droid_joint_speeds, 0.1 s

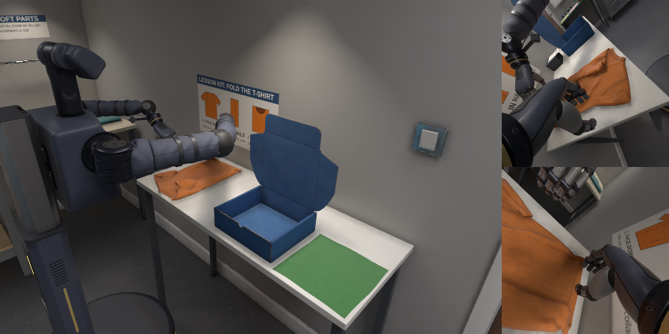R joints 87 14 -94 62 109 -46 -50, 651 49 913, 23 5 -97, 7 100 6, 37, tips 15 21 124, 21 73 125, 4 73 125, -13 73 122, -28 75 110. L joints 73 63 -76 106 113 -61 -53, 476 199 917, 4 -8 -100, -7 99 -9, 44, tips 15 -17 124, 21 -76 125, 4 -76 125, -13 -77 121, -28 -78 109. Torso joints 646. Base. Camera -269 -1077 1549, 64 63 -44, 70 -71 1

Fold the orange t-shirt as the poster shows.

[-0.10, -0.31, 0.03, -0.43, -0.01, -0.05, -0.19, 0.61, 0.000, 0.000, 0.000, 0.000, 0.000, 0.000, 0.000, 0.000, 0.000, 0.000, 0.000, 0.000, 0.000, 0.000, 0.000, -0.11, 0.04, -0.03, 0.17, -0.04, 0.01, -0.10, 0.54, 0.000, 0.000, 0.000, 0.000, 0.000, 0.000, 0.000, 0.000, 0.000, 0.000, 0.000, 0.000, 0.000, 0.000, 0.000, 0.000, 0.000, 0.000, 0.00]
